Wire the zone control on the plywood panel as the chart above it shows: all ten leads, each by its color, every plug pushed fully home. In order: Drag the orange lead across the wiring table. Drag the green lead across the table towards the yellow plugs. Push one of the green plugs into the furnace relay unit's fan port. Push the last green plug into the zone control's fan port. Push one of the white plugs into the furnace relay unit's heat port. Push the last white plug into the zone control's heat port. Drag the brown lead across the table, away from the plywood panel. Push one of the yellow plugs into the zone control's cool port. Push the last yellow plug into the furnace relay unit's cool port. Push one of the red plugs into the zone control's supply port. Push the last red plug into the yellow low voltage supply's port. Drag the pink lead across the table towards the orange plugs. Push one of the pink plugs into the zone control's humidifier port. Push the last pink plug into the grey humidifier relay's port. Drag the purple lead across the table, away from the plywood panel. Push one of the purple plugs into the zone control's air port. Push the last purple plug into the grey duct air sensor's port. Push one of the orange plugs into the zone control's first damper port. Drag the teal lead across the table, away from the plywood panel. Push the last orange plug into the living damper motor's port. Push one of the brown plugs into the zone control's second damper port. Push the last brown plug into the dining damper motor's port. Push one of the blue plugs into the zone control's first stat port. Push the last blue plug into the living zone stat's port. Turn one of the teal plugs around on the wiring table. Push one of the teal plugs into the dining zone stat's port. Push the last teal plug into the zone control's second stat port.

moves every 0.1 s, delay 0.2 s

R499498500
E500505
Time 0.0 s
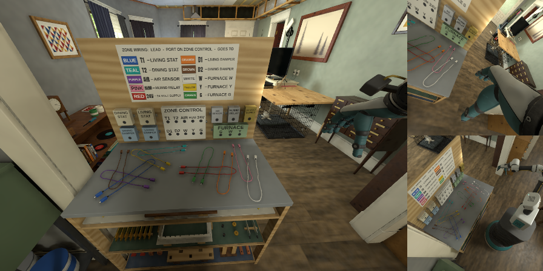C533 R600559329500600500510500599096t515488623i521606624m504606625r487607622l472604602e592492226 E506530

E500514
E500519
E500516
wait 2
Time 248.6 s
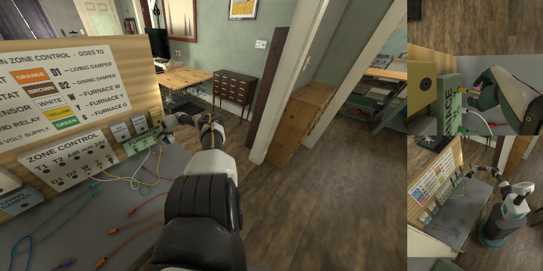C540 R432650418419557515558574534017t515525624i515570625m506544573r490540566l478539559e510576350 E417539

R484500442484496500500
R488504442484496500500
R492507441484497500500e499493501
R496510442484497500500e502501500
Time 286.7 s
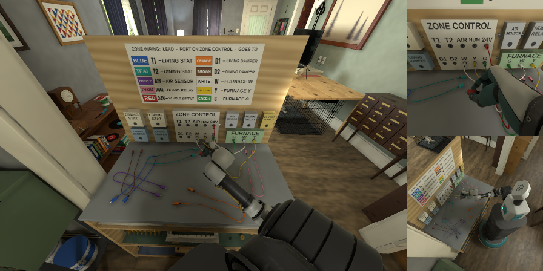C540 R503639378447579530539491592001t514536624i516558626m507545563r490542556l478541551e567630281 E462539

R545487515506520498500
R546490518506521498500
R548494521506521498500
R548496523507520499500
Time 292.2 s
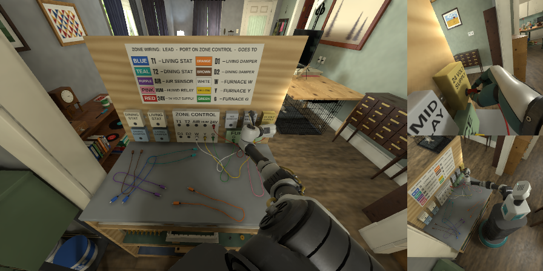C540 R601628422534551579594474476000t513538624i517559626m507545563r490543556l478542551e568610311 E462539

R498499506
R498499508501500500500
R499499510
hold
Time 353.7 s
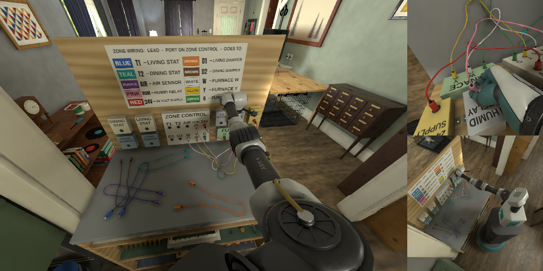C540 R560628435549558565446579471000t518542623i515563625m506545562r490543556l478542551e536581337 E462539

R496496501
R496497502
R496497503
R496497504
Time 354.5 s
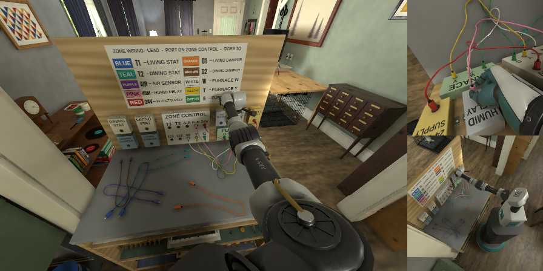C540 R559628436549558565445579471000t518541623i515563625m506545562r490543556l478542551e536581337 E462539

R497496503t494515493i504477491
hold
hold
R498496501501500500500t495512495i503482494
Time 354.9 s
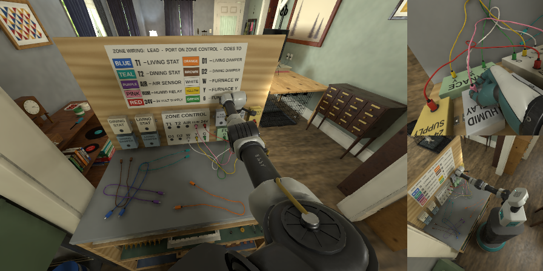C540 R559628436549558565445579471000t518542622i516563625m506545562r490543556l478542551e534577338 E462539

R499497500t498504499i501494499
R500497499500500500500t500499500i500501500
R501498497t500497500i500503500
R501496495501501500500t499495500i499504500
R500494494501502500500t498486501i499507500m500499505r500498504l500498504
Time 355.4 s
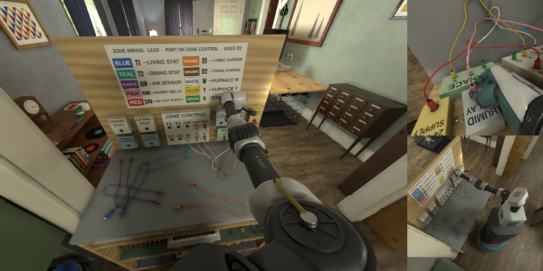C540 R560628436550558564446579471000t519541623i516565625m506545562r490543556l478542551e535578337 E462539

R499490491501503501500t497487502i499504500m500498507r500499504l500499503
R496489487501502501500t498490501i499500500m500498507r500498507l501498505
R493489482i500498500m500500506r500500504l501500503
R490489479t499498500m500500505r500500503l500500503
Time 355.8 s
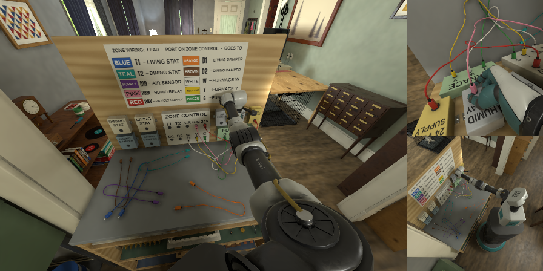C540 R560626434551558564445579472014t517529624i515571625m506544567r490542559l478540554e537583335 E462539

R486488475500500501500m500500502r500500502l500500502
R481488472499500502500m500500502r500500502
R472484470498501505500l500500501
R464481471497503509500r500499501l500500501
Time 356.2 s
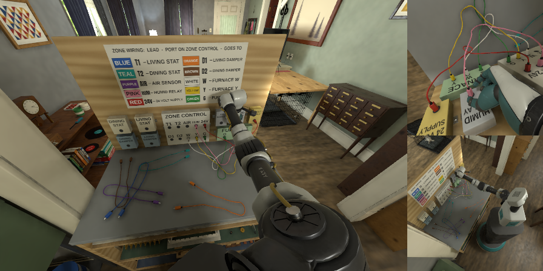C540 R556623427551558564444578473017t515525624i515570626m506543573r490541564l478540557e544594330 E462539

R455482474497506513500r500499501
R448487478497509516500r500499501
R445493482497511518500
R444497483496511519500l501499501
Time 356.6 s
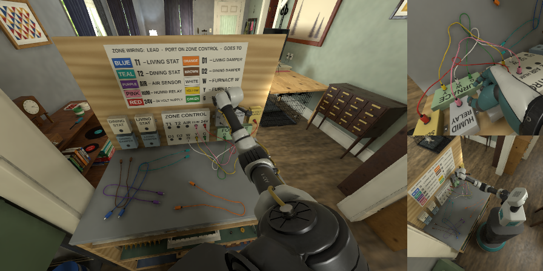C540 R543617417547564561436572473017t515524624i515570625m506543574r490540565l478540559e546599327 E462539

R445499481495510518500
R444500479495510518500
R445501477494510517500
R445503475493510516500
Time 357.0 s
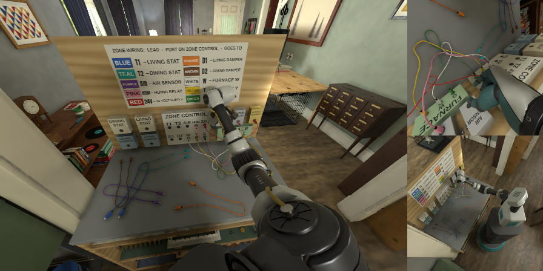C540 R522617410538577551418553481017t515524624i515570625m506543574r490540566l479539560e540602326 E462539

R446506474491510514500
R448510473490509513500
R449516473490509512500
R452522474490509511500
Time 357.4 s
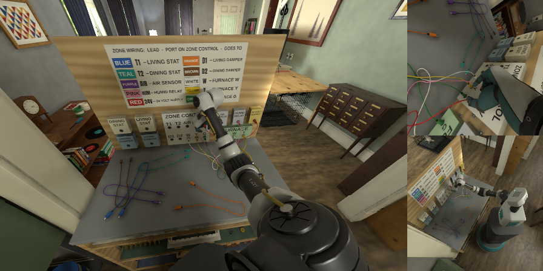C540 R501619401527588540407534489017t515524624i515570625m506543574r490540566l479539560e532606324 E462539

R453527476489509511500
R456529478489509510500
R461527481491508509500
R469524484493507507500
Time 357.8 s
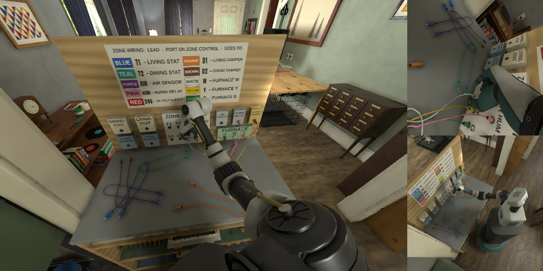C540 R482627392517595524402518497017t515524624i515570625m506543574r490540566l479539560e524611319 E462539

R482514489496505505500
R492505495
R499499498500500501500
hold
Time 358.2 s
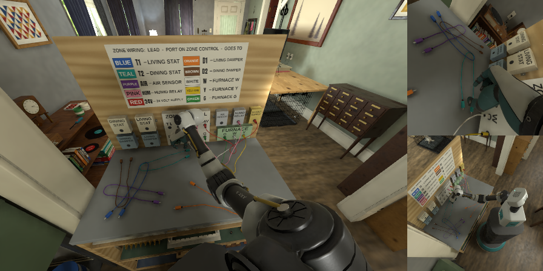C540 R470637385510599513401509505017t515524624i515570625m506543574r490540566l479539560e518615314 E462539

hold
B501501504
B502503514
B505505528
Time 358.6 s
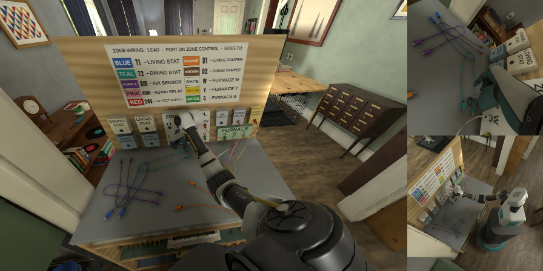C540 R469637385509599513400508505017t515524624i515570625m506543574r490540566l479539560e518616313 E462539

B507508543
B509511556
B511513565
B512514573
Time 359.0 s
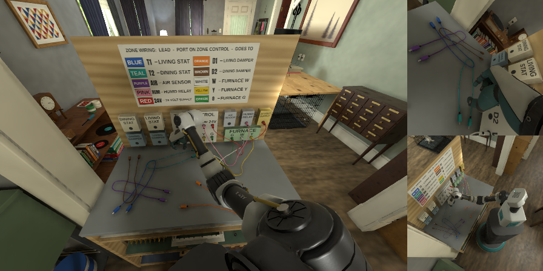C540 R469637385508599513400508505017t515524624i515570625m506543574r490540566l479539560e517616314 E462539

B512515576
B512515577
B512515574
B511513566
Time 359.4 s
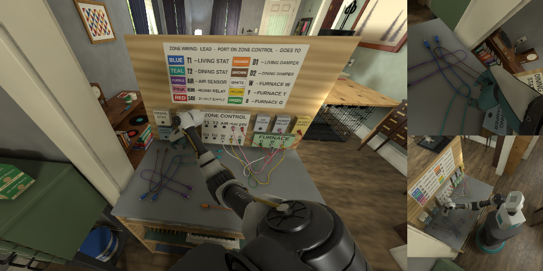C540 R469638385509599513400508505017t515524624i515570625m506543574r490540566l479539560e518616313 E462539

B510511558
B508508544
B505506530
B502503515
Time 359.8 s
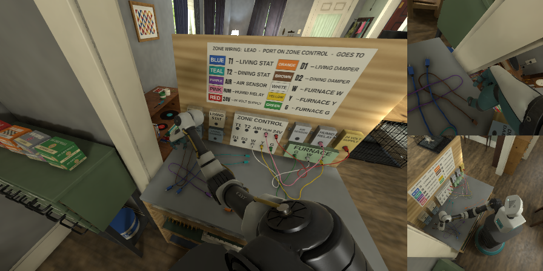C540 R470637385509599513400508505017t515524624i515570625m506543574r490540566l479539560e519616313 E462539

hold
hold
hold
hold
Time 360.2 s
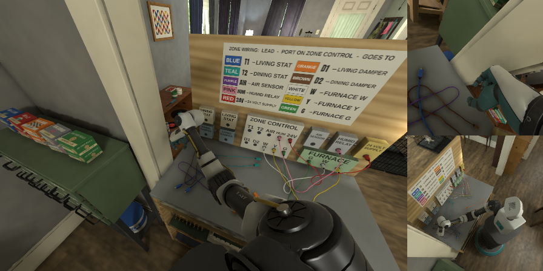C540 R470637385509599513400508505017t515524624i515570625m506543574r490540566l479539560e520616313 E462539

hold
hold
hold
hold
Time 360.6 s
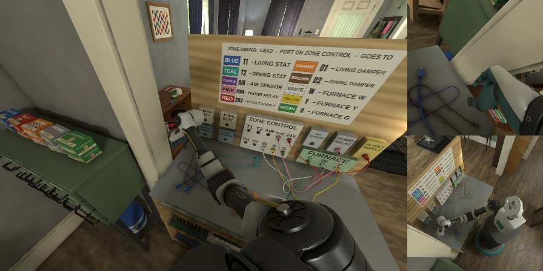C540 R469637385509599513400508505017t515524624i515570625m506543574r490540566l479539560e518616313 E462539

R497511501499502501500
R493525504497505503500
R489540505495507504500
R488545506494509504500
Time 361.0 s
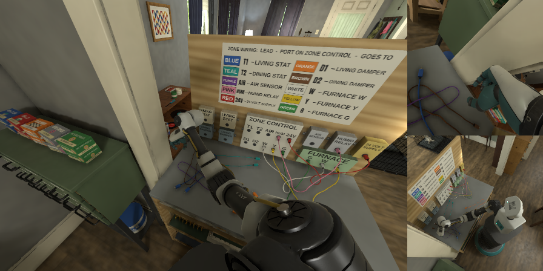C540 R469638386508599513400508505017t515524624i515570625m506543574r490540566l479539560e518616313 E462539

R488545505494509504500
R490541504495509504500
R491532501497507504500
R493523500499505503500
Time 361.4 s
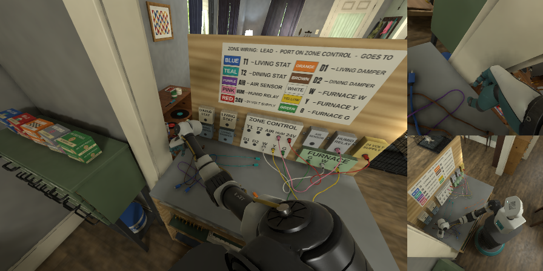C540 R465655388504600504401504515017t515524624i515570625m506543574r490540566l479539560e516616312 E462539

R495512499500503502500
R498504499
hold
hold
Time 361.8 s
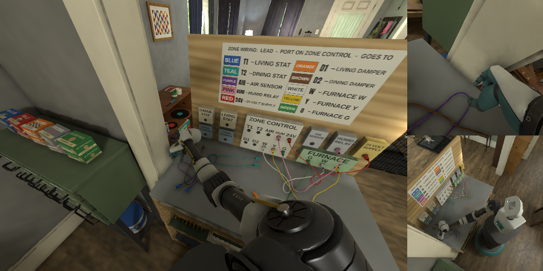C540 R462666389500600500403500523017t515524624i515570625m506543574r490540566l479539560e514616312 E462539

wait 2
Rt500496501i500505501
Rt499485502i499517502
Rt500473501i500528500
Rt500470498i500528497
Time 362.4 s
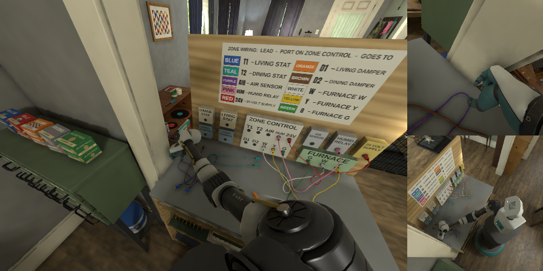C540 R462666389500600500403500523021t515522625i515573626m506543574r490540566l479539560e514616312 E462539

Rt501479496
hold
R497497499t500496499i501512496
Ri501513496
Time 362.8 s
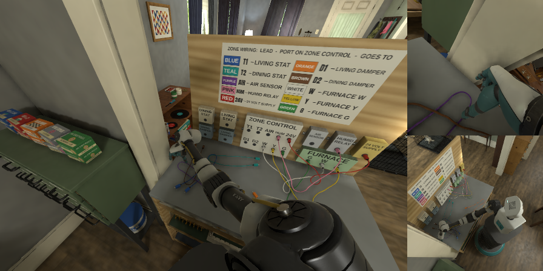C540 R462666389501600500403500523064t515490624i515596626m506543574r490540566l479539560e514616312 E462539

Ri501515495
Ri500517494
Ri500518493
Rt500510502i500496499
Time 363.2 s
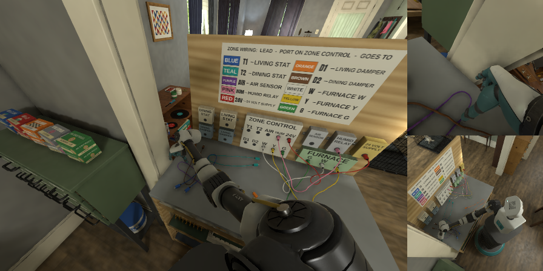C540 R462666389501600500403501523067t515488623i515597626m506543574r490540566l479539560e514616312 E462539

Rt500511502i500492498
Rt500513500i500491496
Rt500510496i500490486
Rt500509491i501491483
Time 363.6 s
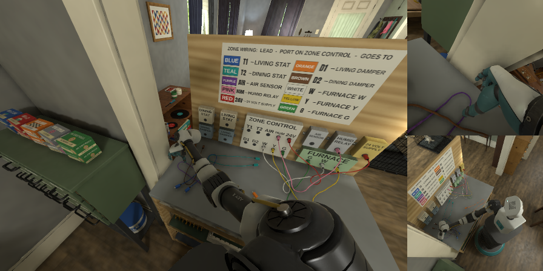C540 R461666389500600500403500523053t515498625i515588625m506543574r490540566l479539560e514616312 E462539

Rt500512484i500495487
Rt501511486i500497495
Rt501511491i500496499
Rt501510497
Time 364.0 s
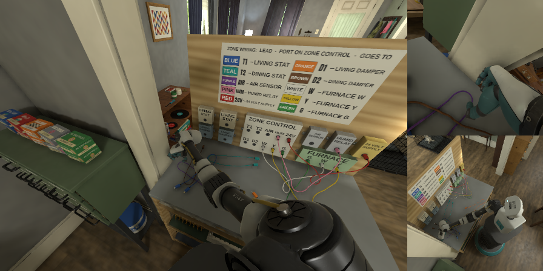C540 R462667388500600500403500522028t516513612i517570608m506543574r490540566l479539560e514617312 E462539

Rt501505499
hold
Rt500503500
Rt500504500
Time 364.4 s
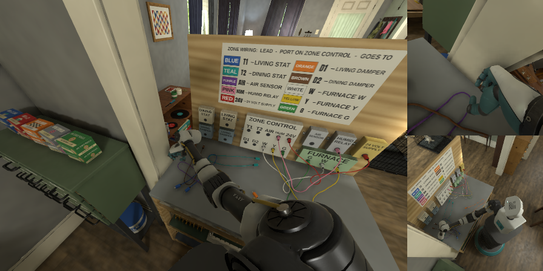C540 R462666388500600501403500522015t517523607i518563607m506543574r490540566l479539560e514616312 E462539

Rt500500499i500502500
R497500500500499500500t500502500i499503501
R497506500500494500500t500502500
R497514500499489500500i498504501
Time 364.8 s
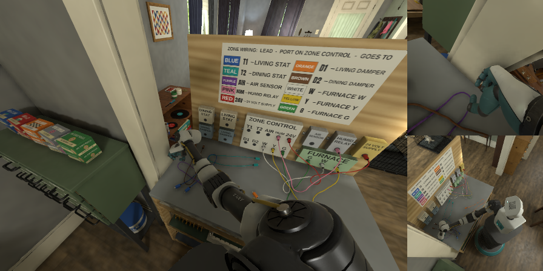C540 R462666389500600501403500522013t517526606i518563607m506543574r490540566l479539560e514616312 E462539

R496518500499487500500
R496518500499489500500i499504500
R497517499500493499500i499504500
R497515499
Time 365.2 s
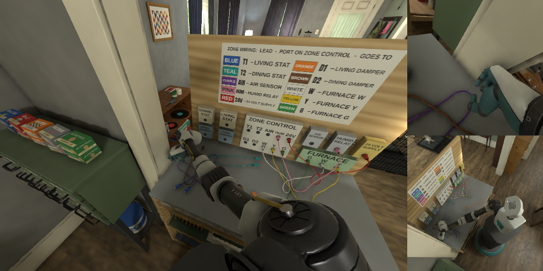C540 R461672389499600500400499509011t517528606i517565608m506543574r490540566l479539560e512612315 E462539

R497513499i499504500
R497510499
R497508499
R496506498
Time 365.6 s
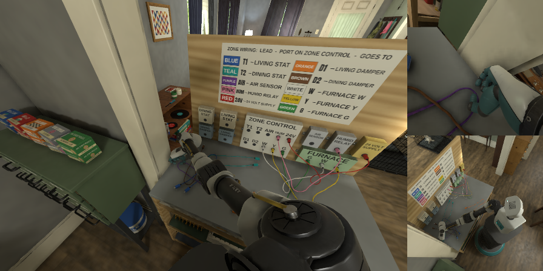C540 R461678389499600500400499505011t517528606i517566607m506543574r490540566l479539560e509607319 E462539

hold
Ri499503501
hold
hold
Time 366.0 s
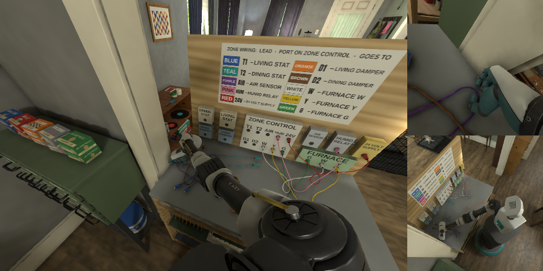C540 R461680389498600501400498504011t517528606i517566607m506543574r490540566l479539560e508605320 E462539

Rt500505501i500496501
Rt500505500
Ri500495500
Ri500495500
Ri500496500
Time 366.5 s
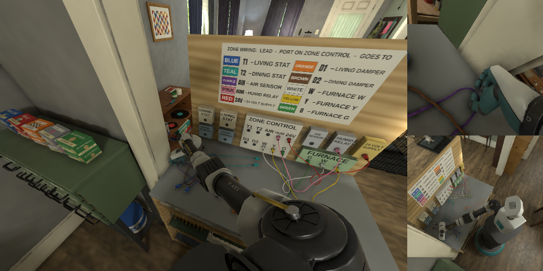C540 R461680389498600501400498505005t517532606i518561608m506543574r490540566l479539560e508605320 E462539

Rt500502501i500496501
Rt500503501i500496501
Rt500504500i500496500
Ri500495500
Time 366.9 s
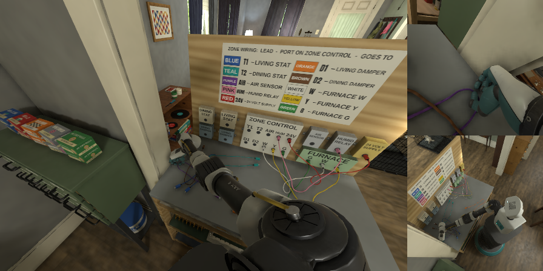C540 R460680389499600500400499505001t517534606i519556607m506543574r490540566l479539560e508604320 E462539

Rt500503500
Rt500503500i500496500
Rt500504500i500496500
Rt500504500
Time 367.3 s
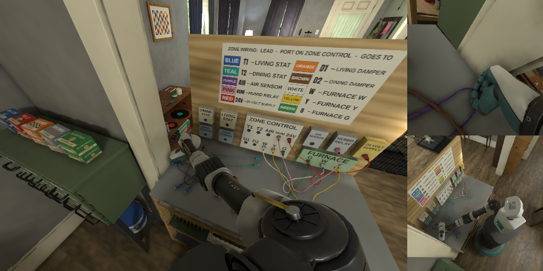C540 R460679389499600500400499505000t517538607i519552608m506543574r490540566l479539560e508604320 E462539

Rt500500499i500499500
Rt501508496i501493496m500500499r500500499l500501499
Rt502515491i503487491m500500497r500500497l500500497
Rt503520487i504482487l501500497
Rm500500497r500500497l501501497
Rm500500497r500500497l501501497
Rm500500497r500500497
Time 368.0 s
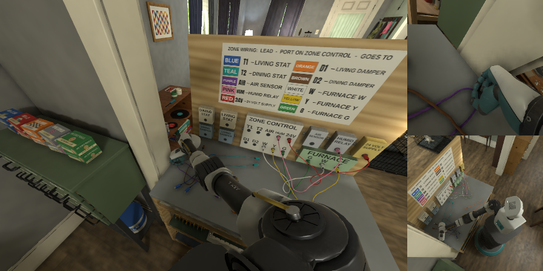C540 R460679389499600500400499505000t517539607i519551608m507543572r490540564l479539557e508604320 E462539

R502500497500500500500m500500497r500500497l500500498
R502495498500500501500m500500497r500501497l500500498
R503489498m500500497l500500498
R504484499t503520486i504483486m500500497r500501498l500501498
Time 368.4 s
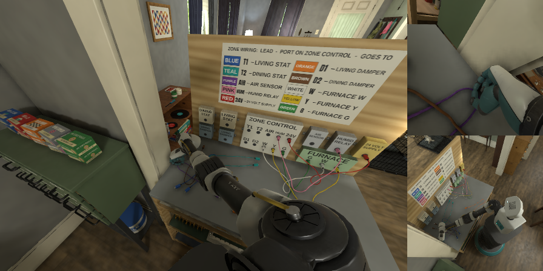C540 R460679389499600500400499505000t517539607i519551608m507543568r490540560l479540554e508604320 E462539

R506477498499500501500t503521486
R511469497497499502500m500501498r500501499
R517459496495498504500l500501499
R523452493494497504500i504482486m500501499r499501499
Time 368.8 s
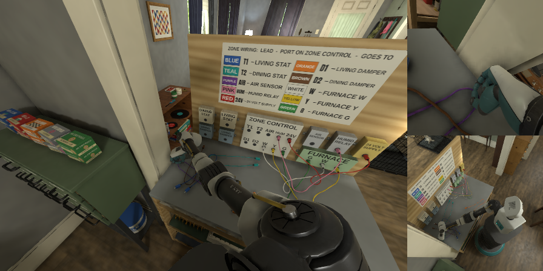C540 R462675389498600500400498505000t517539607i519551608m507543565r490541557l479541552e511609317 E462539

R526449490494496504500m500501499r499501499
R526446488495496504500
R524444487495496504500r500501499
R521444487496496504500
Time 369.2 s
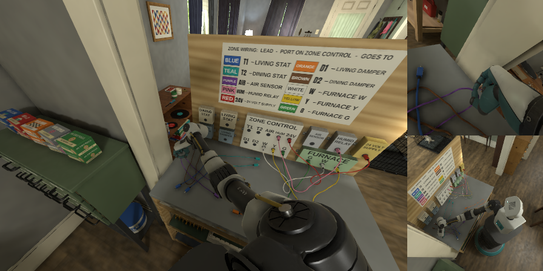C540 R469658387493600494400493502000t517539607i519551608m507545563r490542556l478542551e522612317 E462539

R518442489496496505500
R513441491497496505500
R509438493497497505500
R505438494498498506500
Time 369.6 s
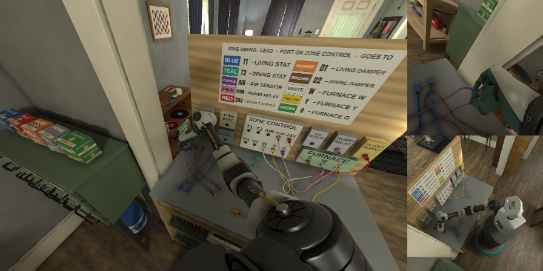C540 R477638382488599489401488497000t517539607i519551608m507545563r490543556l478542551e534611319 E462539

R503439495499498506500
R501439497499498507500
R500438498500499507500
R499438498500499507500
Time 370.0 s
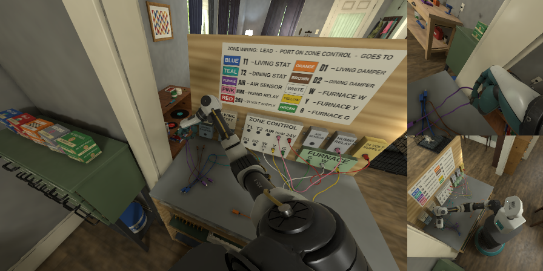C540 R479615380482597486402481494000t517539607i519551608m507545563r490543556l478542551e540604324 E462539

R498439498500499508500
R497439499500499509500
R497439499500499509500
R498438498501499509500
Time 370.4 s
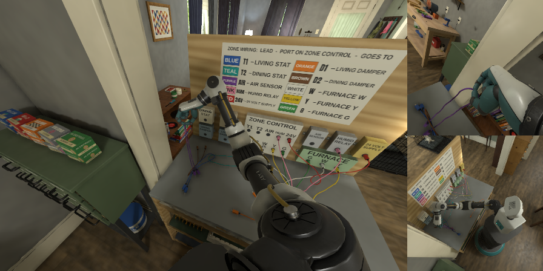C540 R479593380473595486404472493000t517539607i519551608m507545563r490543556l478542551e541595330 E462539

R499439497501499509500
R501440496501499509500
R503444494501498509500
R504451493501498508500
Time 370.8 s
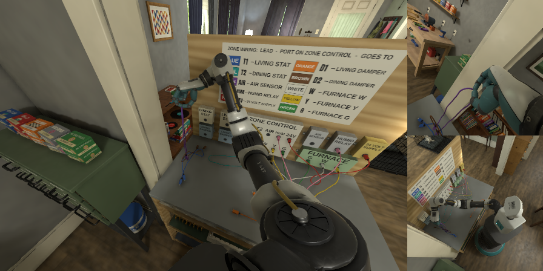C540 R478570380462592486408461491000t517539607i519551608m507545563r490543556l478542551e540585334 E462539

R503464494501498506500
R502479496
hold
hold
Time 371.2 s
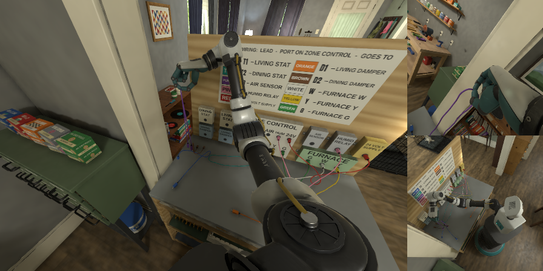C540 R479551379453587486413452488000t517539607i519551608m507545563r490543556l478542551e539576337 E462539

R499499498
hold
hold
hold
